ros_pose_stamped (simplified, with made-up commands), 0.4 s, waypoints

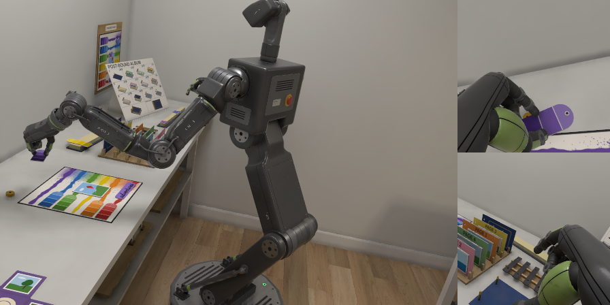R 439 -118 224, -1 58 -82, 64 63 44, 50, tips 15 2 124, 15 91 125, 6 44 74, -10 40 66, -21 39 60. L 376 681 144, 23 -18 -96, -65 -76 -1, 11, tips 14 -28 125, 15 -63 126, 7 -45 63, -10 -43 56, -22 -42 51. Base. Camera -827 1377 727, 53 -77 -36, -78 -61 16
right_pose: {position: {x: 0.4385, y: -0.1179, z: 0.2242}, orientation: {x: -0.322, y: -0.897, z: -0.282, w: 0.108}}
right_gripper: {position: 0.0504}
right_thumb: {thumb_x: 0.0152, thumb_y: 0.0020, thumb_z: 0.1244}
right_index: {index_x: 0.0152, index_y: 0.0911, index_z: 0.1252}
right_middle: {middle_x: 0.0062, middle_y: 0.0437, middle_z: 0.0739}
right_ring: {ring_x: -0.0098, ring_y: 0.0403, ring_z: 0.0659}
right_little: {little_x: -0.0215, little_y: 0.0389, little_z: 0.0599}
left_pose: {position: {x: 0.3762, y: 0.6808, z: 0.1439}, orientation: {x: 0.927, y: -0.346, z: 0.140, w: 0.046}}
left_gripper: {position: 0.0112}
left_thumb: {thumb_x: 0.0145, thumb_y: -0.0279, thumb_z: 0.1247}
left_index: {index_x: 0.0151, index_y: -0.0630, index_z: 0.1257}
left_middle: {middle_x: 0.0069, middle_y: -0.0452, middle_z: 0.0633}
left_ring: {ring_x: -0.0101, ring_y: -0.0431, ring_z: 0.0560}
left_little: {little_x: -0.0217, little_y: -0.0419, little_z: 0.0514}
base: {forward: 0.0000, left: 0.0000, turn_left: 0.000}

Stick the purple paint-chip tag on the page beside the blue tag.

right_pose: {position: {x: 0.4385, y: -0.1179, z: 0.2243}, orientation: {x: -0.322, y: -0.897, z: -0.282, w: 0.108}}
right_gripper: {position: 0.0501}
right_thumb: {thumb_x: 0.0150, thumb_y: 0.0027, thumb_z: 0.1247}
right_index: {index_x: 0.0152, index_y: 0.0919, index_z: 0.1258}
right_middle: {middle_x: 0.0062, middle_y: 0.0437, middle_z: 0.0733}
right_ring: {ring_x: -0.0098, ring_y: 0.0406, ring_z: 0.0657}
right_little: {little_x: -0.0213, little_y: 0.0389, little_z: 0.0600}
left_pose: {position: {x: 0.3492, y: 0.7035, z: 0.0654}, orientation: {x: 0.874, y: -0.463, z: 0.134, w: 0.061}}
left_gripper: {position: 0.0000}
left_thumb: {thumb_x: 0.0165, thumb_y: -0.0468, thumb_z: 0.1187}
left_index: {index_x: 0.0181, index_y: -0.0441, index_z: 0.1187}
left_middle: {middle_x: 0.0069, middle_y: -0.0452, middle_z: 0.0628}
left_ring: {ring_x: -0.0103, ring_y: -0.0426, ring_z: 0.0562}
left_little: {little_x: -0.0215, little_y: -0.0418, little_z: 0.0512}
base: {forward: 0.0000, left: -0.0001, turn_left: 0.000}
